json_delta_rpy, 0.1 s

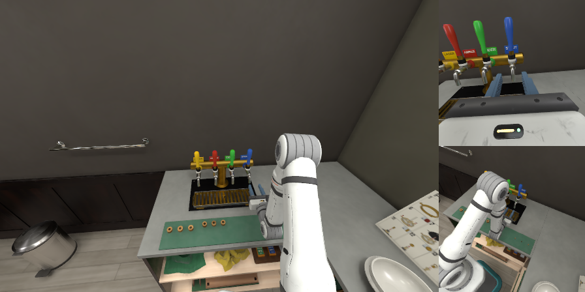R 579 45 205, 98 22 -1, 22 -98 0, 42. Base. Camera 12 162 806, 84 11 -53, 13 -99 0

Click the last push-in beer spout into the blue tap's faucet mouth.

{"arm": {"position": {"x": -3.4, "y": -1.0, "z": 1.6}, "rotation": {"roll": 0.0, "pitch": 0.2, "yaw": 0.0}, "grip": 0.46}}
